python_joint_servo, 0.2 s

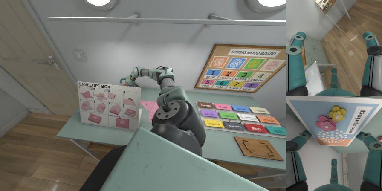R joints 52 69 -67 55 -87 45 78, 558 -642 48, 59 3 -81, 35 89 28, 112, tips 0 -69 147, 56 34 146, -50 29 147. L joints 147 20 68 123 44 127 78, 228 592 469, 83 23 -51, 15 -97 -19, 142, tips 0 82 147, 71 -41 147, -71 -41 147. Torso joints 393. Base. Head -62 44. Camera 63 -74 631, 34 -64 -69, -88 -47 0
right.servo_j([0.900, 1.204, -1.165, 0.969, -1.527, 0.778, 1.365])
right.gripper.move(0.112)
right.move_thumb(0.000, -0.069, 0.147)
right.move_index(0.056, 0.034, 0.146)
right.move_middle(-0.050, 0.029, 0.147)
left.servo_j([2.562, 0.341, 1.188, 2.153, 0.772, 2.223, 1.366])
left.gripper.move(0.142)
left.move_thumb(0.000, 0.082, 0.147)
left.move_index(0.071, -0.041, 0.147)
left.move_middle(-0.071, -0.041, 0.147)
torso.move(0.393)
base.move(0.000, 0.000, 0.000)
head.move(-1.083, 0.766)

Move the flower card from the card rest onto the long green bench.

right.gripper.move(0.098)
right.move_thumb(0.000, -0.066, 0.147)
right.move_index(0.054, 0.029, 0.147)
right.move_middle(-0.053, 0.030, 0.147)
head.move(-1.082, 0.766)
